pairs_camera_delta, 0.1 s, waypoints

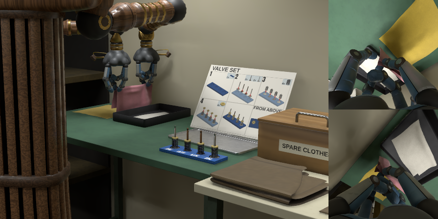R -88 -131 2634, 0 98 20, -66 15 -73, 0, tips 0 35 115, 9 0 178, 0 -7 140, -10 1 178. L -221 -101 2485, 0 98 20, -75 -14 65, 0, tips 0 9 178, 37 0 179, 0 -11 178, 26 0 114. Base. Camera 1377, 0 -98 -20

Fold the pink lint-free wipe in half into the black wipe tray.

R: position x=+0 y=+0 z=+0 thumb thumb_x=+0 thumb_y=-2 thumb_z=+4 index index_x=-3 index_y=+0 index_z=-2 middle middle_x=+0 middle_y=-6 middle_z=-10 ring ring_x=+5 ring_y=+0 ring_z=-3 | L: position x=-2 y=+0 z=+0 rotation rx=-0.3 ry=+0.4 rz=-0.1 grip=-1 thumb thumb_x=+0 thumb_y=-3 thumb_z=-2 index index_x=+0 index_y=+0 index_z=+0 middle middle_x=+0 middle_y=+5 middle_z=-2 ring ring_x=+0 ring_y=+0 ring_z=+0 | base forward=+0 left=+0 turn_left=+0.0
